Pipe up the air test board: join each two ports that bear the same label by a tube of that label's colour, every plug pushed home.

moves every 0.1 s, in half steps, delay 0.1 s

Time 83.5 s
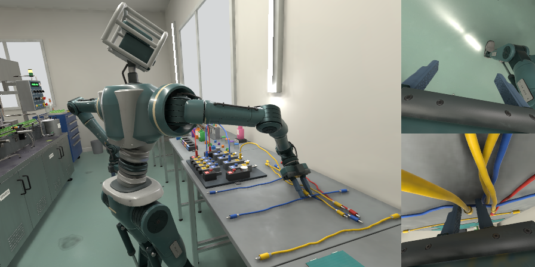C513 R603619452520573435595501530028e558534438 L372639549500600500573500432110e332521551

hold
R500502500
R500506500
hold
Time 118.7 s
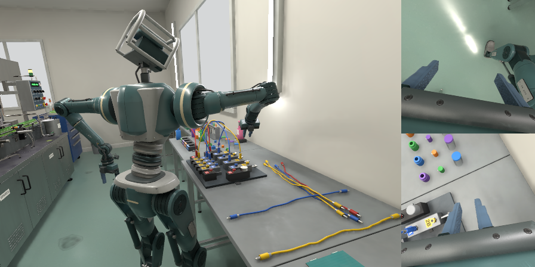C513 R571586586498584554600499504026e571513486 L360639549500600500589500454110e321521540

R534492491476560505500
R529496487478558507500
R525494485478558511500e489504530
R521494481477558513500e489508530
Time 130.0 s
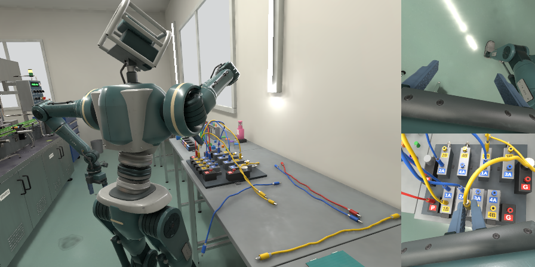C513 R498581534548580537562499421012e530494495 L357639517500600500588500453110e317521508

R503568532506484494500
R505540514e502538510
R502516504500498500500
hold
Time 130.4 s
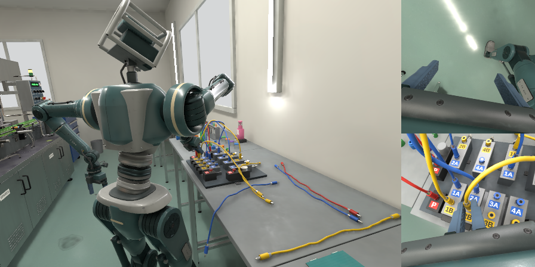C513 R497595541546574549573499432012e526504501 L357639517500600500588500453110e317521508

hold
hold
hold
hold
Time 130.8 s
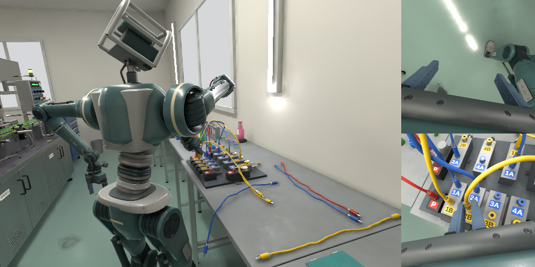C513 R497595541545575549574499432012e527505501 L357639517500600500588500453110e317521508

R500498502
hold
hold
hold
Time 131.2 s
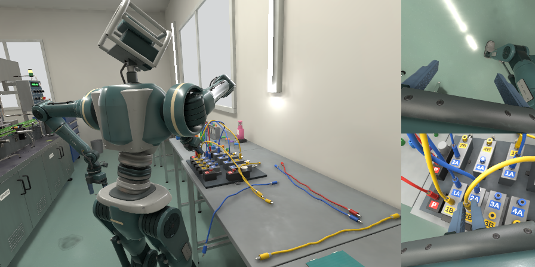C513 R497595542545575549574499432012e527505501 L357639517500600500588500453110e317521508

hold
hold
R500510498e502516502
R500518498500500498500e508528502
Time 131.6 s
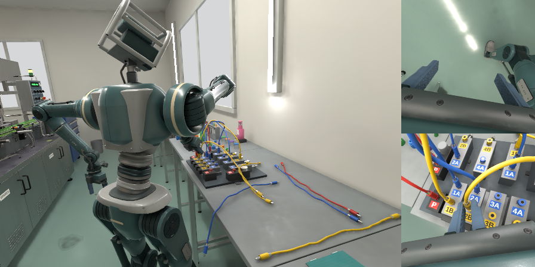C513 R497595542545575549574499432012e527505501 L357639517500600500588500453110e317521508

R500518498e508530502
R502512500e508522500
R502506502e508514498
R504504504e506508498
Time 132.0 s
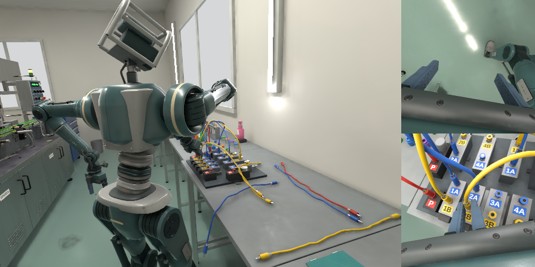C513 R497598541546574549574499432012e529510501 L357639517500600500588500453110e317521508

R502510502e498506502
R500514500
R498512498
hold
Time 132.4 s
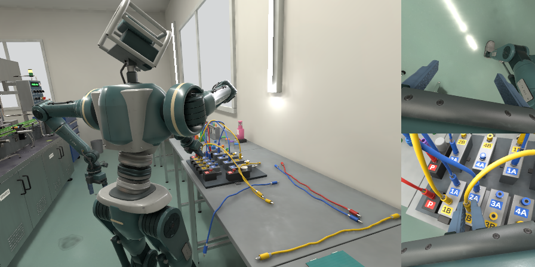C513 R498599542546574549573499432012e529511501 L357639517500600500588500453110e317521508

hold
R500516498e508514498
R498524500e510530498
R500530500e510536498
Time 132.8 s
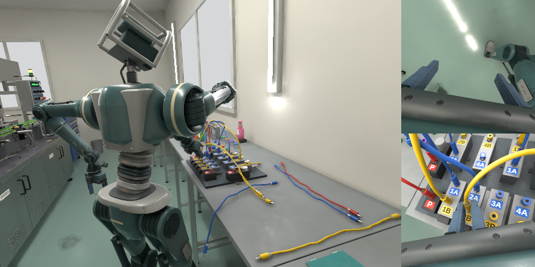C513 R498600542546573549574499432012e529512501 L357639517500600500588500453110e317521508

R500536500e510536498
R500534500
hold
R500516500
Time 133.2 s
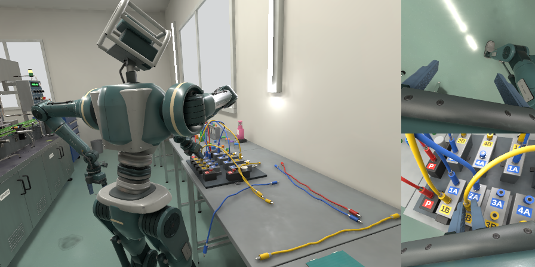C513 R497602542548572551573499432012e530517501 L356639516500600500588500453110e317521508

R500504500
R500500500
hold
hold
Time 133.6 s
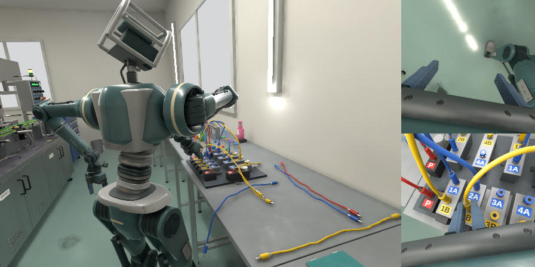C513 R497602542547573549574499432012e531517501 L357639517500600500588500453110e317521508

hold
R500500500498500502511
hold
hold
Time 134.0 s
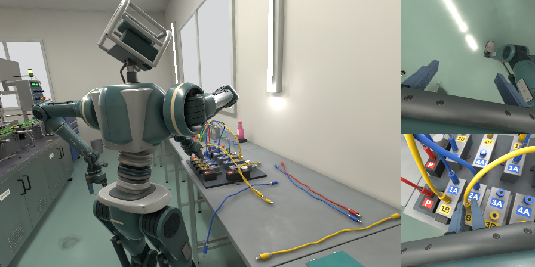C513 R497602542546574549574499432018e531517500 L357639517500600500588500453110e317521508

hold
R498496498
R489480488
R477460477500498502500
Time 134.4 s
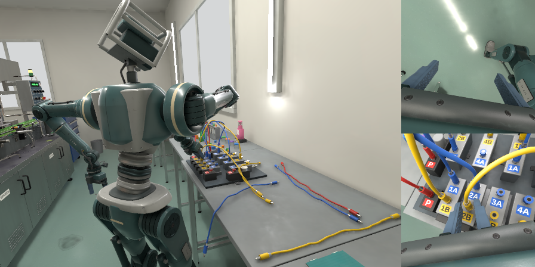C513 R497601541546574549574499432023e531516500 L357639517500600500588500453110e317521508

R467444467496490506500e506458490
R468440461488482509505e517448481
R475458465481474513500
R487482473479468515500
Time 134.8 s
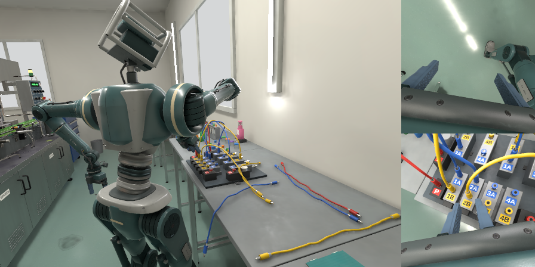C513 R491590534538579548579499439028e533509498 L357639517500600500588500453110e317521508

R495498480479466513500
R499502484484470509500
R498502490492482506500
hold
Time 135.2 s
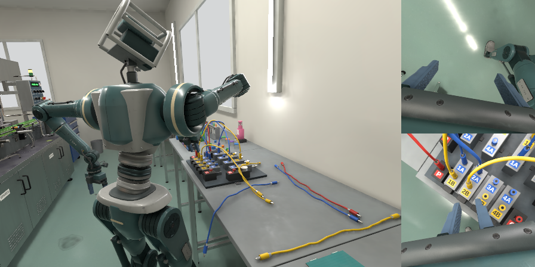C513 R490589530521588544591499458028e542505491 L357639517500600500588500453110e317521508

hold
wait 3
B500500499
B500499496
B500497493
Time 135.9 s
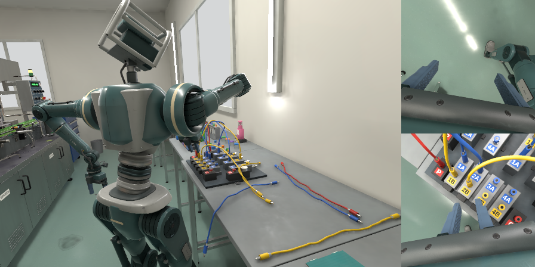C513 R490589530520588544591500459028e543505490 L357639517500600500588500453110e317521508

B500495491
B500494488
B500494486
B499494485
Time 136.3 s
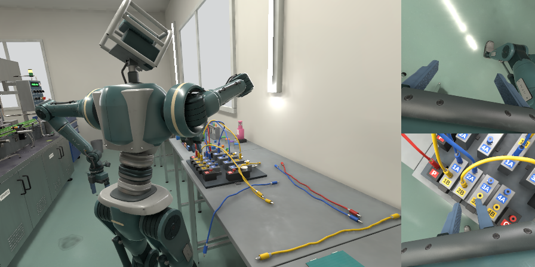C513 R493589528521588543590500457028e545505486 L360639518500600500587500451110e320521510

B499493484
B499493483
B499492482
B499492483
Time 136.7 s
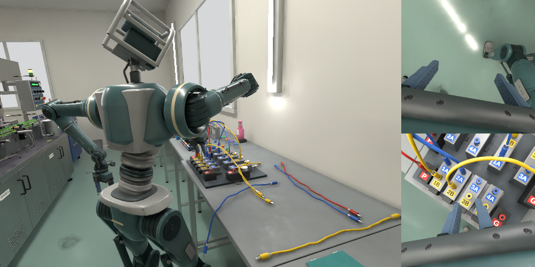C513 R499589523523588542588500452028e549505480 L365639520500600500585500447110e325521514

B499493484
B500494485
B500494486
B500495488
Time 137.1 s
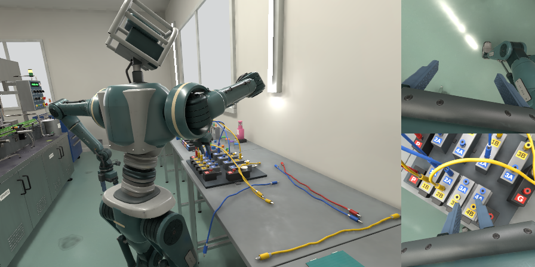C513 R505589519525588541586500448028e553505472 L371639521500600500582500443110e331521517

B499496490
B499497493
B500498496
hold
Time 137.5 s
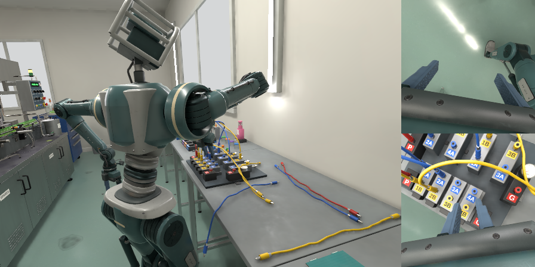C513 R509589516526588540584500446028e555505468 L375639522500600500580500441110e334521519

hold
B500500499
hold
B500499498
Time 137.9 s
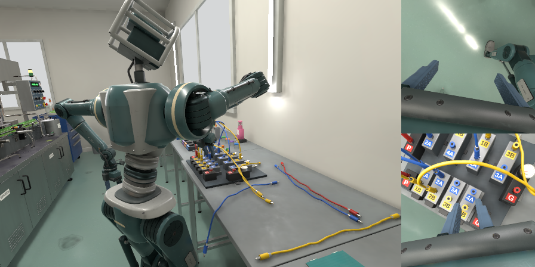C513 R509589515526588540584500445028e555505468 L375639523500600500580500440110e335521520

B500498497
B500498496
B499498496
B499498495
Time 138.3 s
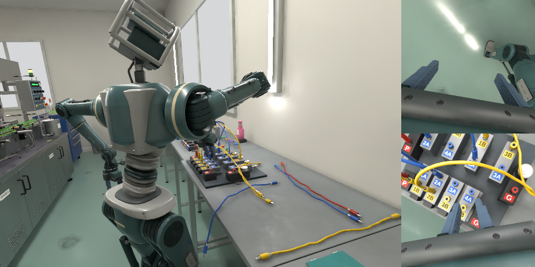C513 R510589514527588540583500445028e556505466 L377639523500600500580500440110e336521520

B500498495
B500498494
B500497494
B500497493
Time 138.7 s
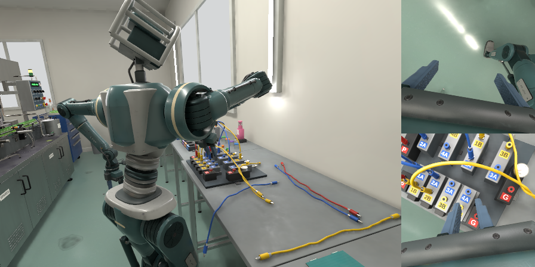C513 R512589513527588539583500444028e557505464 L378639523500600500579500439110e338521521

B500497493
B499497492
B499496492
B500496492
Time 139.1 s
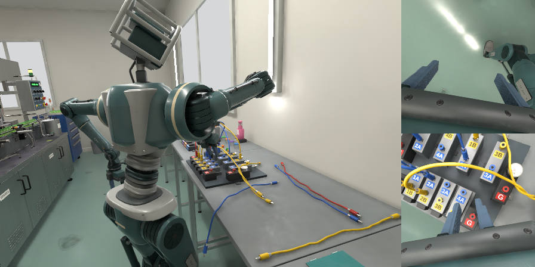C513 R514589511528588539581500442028e558505461 L381639524500600500578500437110e340521522

B500496492
B500497491
B500496491
B500496491
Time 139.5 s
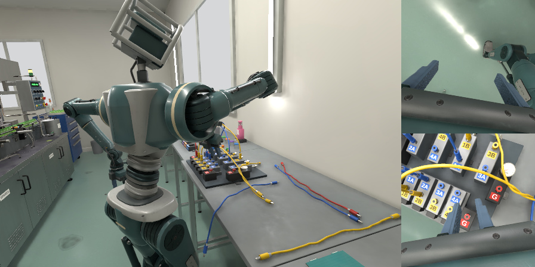C513 R517589508529588538580500440028e560505457 L384639524500600500576500435110e343521524

B499496491
B499496491
B499496490
B500496490
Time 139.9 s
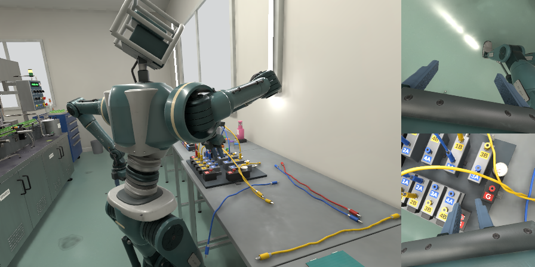C513 R520589505530588537578500438028e561505453 L387639524500600500574500433110e347521525

B500496491
B500496491
B500496491
B500496491
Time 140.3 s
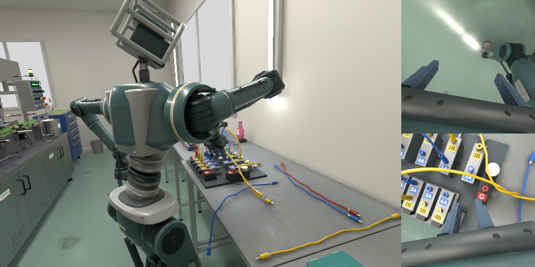C513 R523589502531588537577500436028e563505448 L391639525500600500572500431110e350521527

B499496492
B499496492
B500497492
B500497492
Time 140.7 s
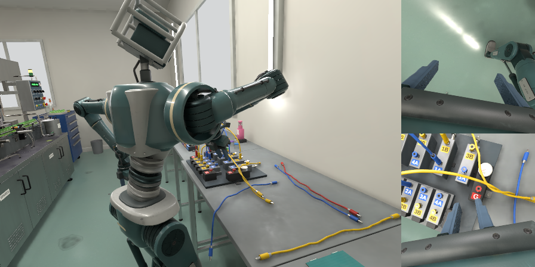C513 R525589498532588536575500434028e564505444 L394639525500600500571500429110e353521528

B500497492
B499497493
B500497493
B500497494
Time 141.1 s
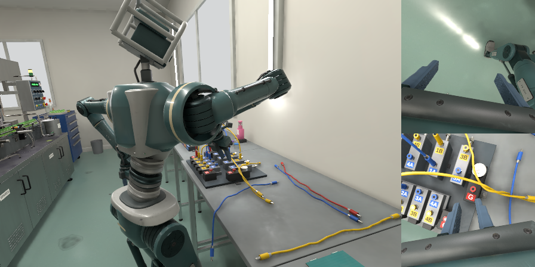C513 R527589496533588535573500432028e565505441 L397639525500600500569500428110e356521529

B500497494
B499498495
B500498496
B500499496
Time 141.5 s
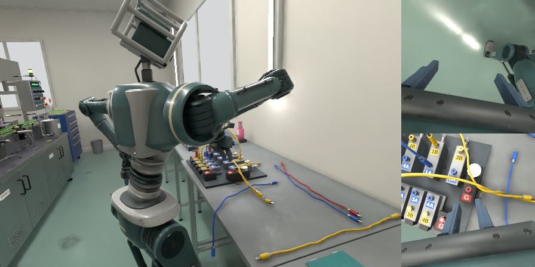C513 R529589493533588534572500431028e566505438 L399639525500600500568500426110e359521530

B500499497
B500499497
hold
B500499498
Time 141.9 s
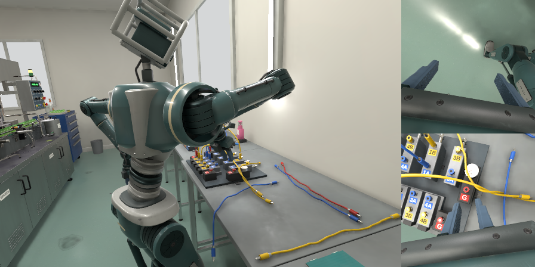C513 R530589492534588534572500430028e566505437 L400639525500600500567500426110e360521530

hold
B500498496
B499493484
B498485466
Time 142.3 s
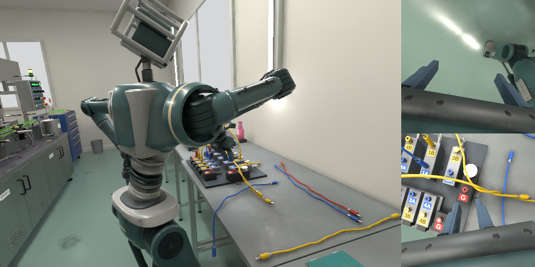C513 R531589492534588534571500430028e566505436 L401639525500600500567500425110e361521531

B497479452
B497478449
B498481457
B499489474
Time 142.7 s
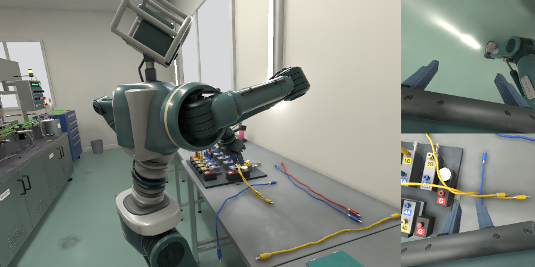C513 R541589476537588530562500422028e570505416 L417639524500600500557500418110e377521535

hold
hold
hold
hold
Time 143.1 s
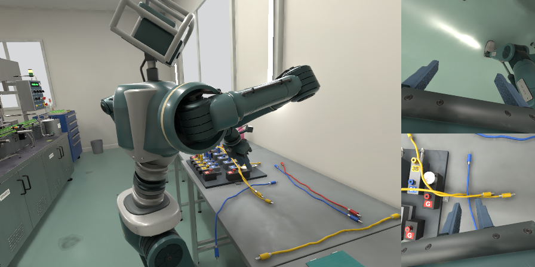C513 R544589469539588528559500419028e571505408 L422639524500600500554500416110e383521536

hold
hold
R500500500500498500500
R504504502496486506500
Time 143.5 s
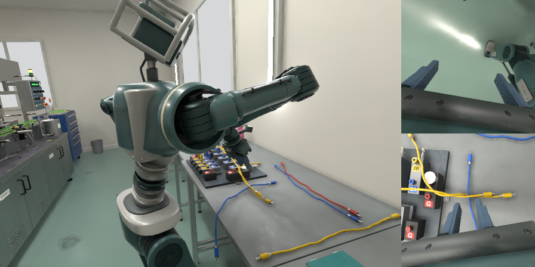C513 R544589470539588528559500419028e571505408 L422639524500600500554500416110e383521536

R508510504489472514500
R514512507483460517500
R514514507479450519500
R514514505477446519500
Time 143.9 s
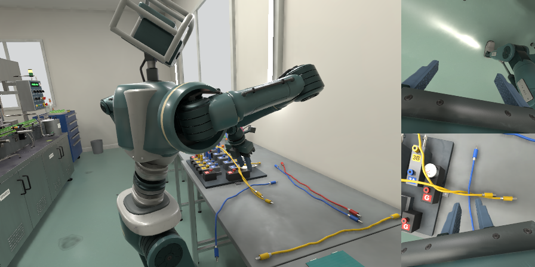C513 R546591470527592527572499430028e572504403 L422639524500600500554500416110e383521536

R514514505475446515500
R514512505476444511500e498500510
R514512505474444511500
R516510503472444507500
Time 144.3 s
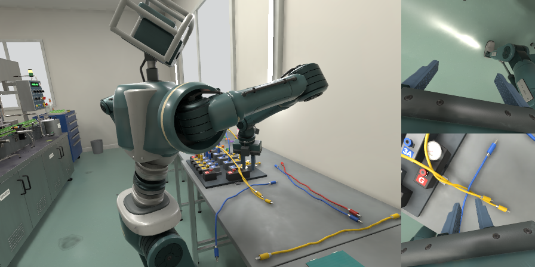C513 R549594471508598517593499462028e572504402 L422639524500600500554500416110e383521536

R514510503472444505500
R514510503474442501500
R516510503474442499500
R518510503474444497500e484508545
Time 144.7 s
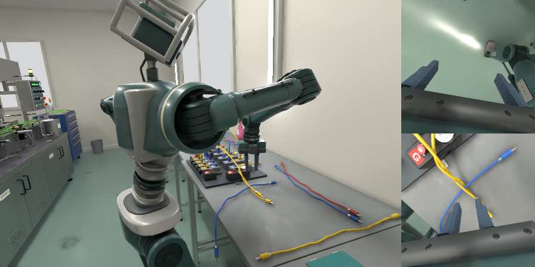C513 R552596472501600498600499502028e571508408 L422639524500600500554500416110e383521536

R520508503476444493500e480502549
R520508503476444491500
R520506505478442489500
R520508507479444487500
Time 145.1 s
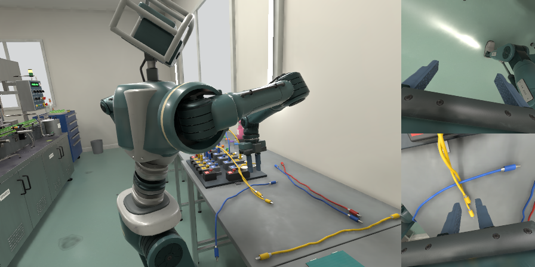C513 R556598472509598482591500541028e568509418 L422639524500600500554500416110e383521536

R522508507481444485500
R522508509483442483500e476494537
R522506509485442481500e477486531
R522504511487444479500
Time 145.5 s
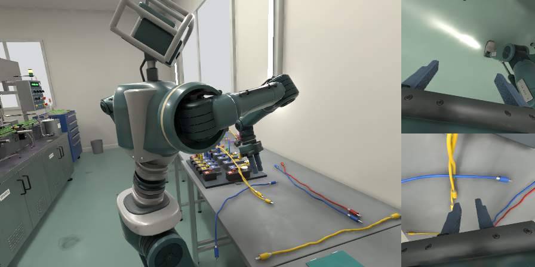C513 R560599474527593475567500574028e563510425 L422639524500600500554500416110e383521536

R521506513489444480500
R521506515491442480500e492500512
R519506515493442480500e500508502
R517508515497444478500e508514492
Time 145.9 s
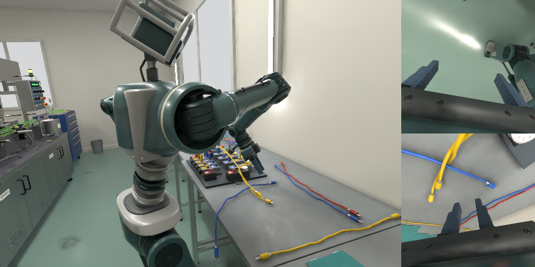C513 R565600477549585483532501595028e560508430 L422639524500600500554500416110e383521536

R519508517499444478500e515518485
R519510519501444478500e523530475
R519514521503444480500e527542467
R517520519503454484500e525546467
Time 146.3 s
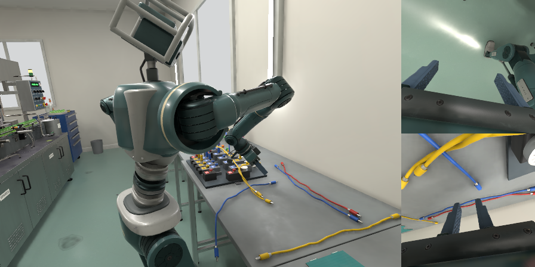C513 R569602480564576505491501600028e563512427 L422639524500600500554500416110e383521536

R515522515502468488500e519540473
R508514508502482494500e513526481
hold
hold
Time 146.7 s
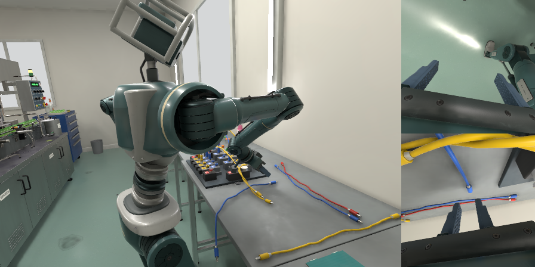C513 R571606483567571523467501594028e567520421 L422639524500600500554500416110e383521536

hold
R512516506502502496500e500526498
R523536513502502494500e500550498
R535554517502502492500e496564500
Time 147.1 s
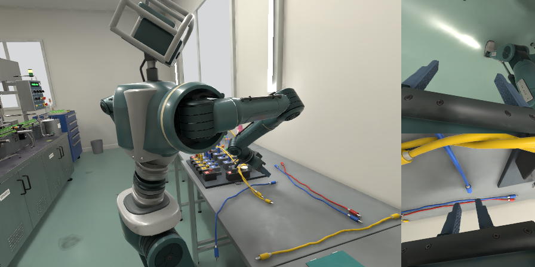C513 R572607484568570524466501594028e567522421 L422639524500600500554500416110e383521536

R539558520502502492500e494574494
R533548515
R526536509
R514516507
